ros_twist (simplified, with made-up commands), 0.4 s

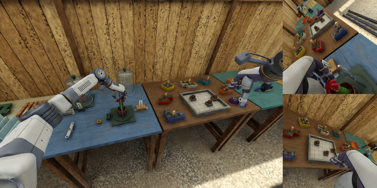R 581 -229 384, 0 0 -100, 100 0 0, 96, tips 15 -12 123, 21 106 124, 4 106 125, -13 107 122, -28 104 102. L 652 333 156, -1 0 -100, -52 86 0, 29, tips 15 -24 124, 21 -67 125, 4 -67 125, -13 -61 122, -28 -64 110. Base. Camera 132 25 664, 75 23 -61, 29 -96 0

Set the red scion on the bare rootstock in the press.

right_twist: {linear: {x: 0.000, y: 0.000, z: 0.000}, angular: {x: 0.00, y: 0.00, z: 0.00}}
right_gripper: {position: 0.096}
right_thumb: {thumb_x: 0.000, thumb_y: 0.000, thumb_z: 0.000}
right_index: {index_x: 0.000, index_y: 0.000, index_z: 0.000}
right_middle: {middle_x: 0.000, middle_y: 0.000, middle_z: 0.000}
right_ring: {ring_x: 0.000, ring_y: 0.000, ring_z: 0.000}
right_little: {little_x: 0.000, little_y: 0.000, little_z: 0.000}
left_twist: {linear: {x: 0.000, y: 0.001, z: -0.020}, angular: {x: 0.00, y: 0.00, z: 0.00}}
left_gripper: {position: 0.014}
left_thumb: {thumb_x: 0.000, thumb_y: 0.000, thumb_z: 0.000}
left_index: {index_x: 0.000, index_y: 0.000, index_z: 0.000}
left_middle: {middle_x: 0.000, middle_y: 0.000, middle_z: 0.000}
left_ring: {ring_x: 0.000, ring_y: 0.000, ring_z: 0.000}
left_little: {little_x: 0.000, little_y: 0.000, little_z: 0.000}
cmd_vel: {linear: {x: 0.000, y: 0.000}, angular: {z: 0.000}}
